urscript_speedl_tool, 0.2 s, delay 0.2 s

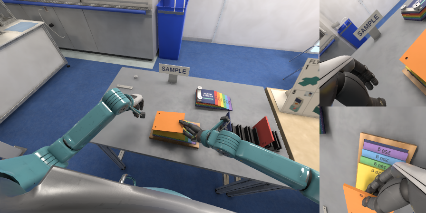R 100 536 311, -72 6 70, 7 100 -2, 0, tips 17 38 124, 23 53 125, 5 54 125. L -103 526 373, 0 100 0, -22 0 -98, 29, tips 15 -25 125, 21 -69 125, 4 -69 126. Base. Camera 636, 0 79 61, 100 0 0

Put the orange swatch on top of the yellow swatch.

speedl(in_tool([0.000, 0.031, 0.001, 0.00, 0.00, 0.00]), a=5) # right
rq_move(255) # right
set_thumb([0.000, 0.000, 0.000]) # right
set_index([0.000, 0.000, 0.000]) # right
set_middle([0.000, 0.000, 0.000]) # right
speedl(in_tool([0.000, 0.000, 0.000, 0.00, 0.00, 0.00]), a=5) # left
rq_move(177) # left
set_thumb([0.000, 0.000, 0.000]) # left
set_index([0.000, 0.000, 0.000]) # left
set_middle([0.000, 0.000, 0.000]) # left
set_base([0.000, 0.000, 0.00])
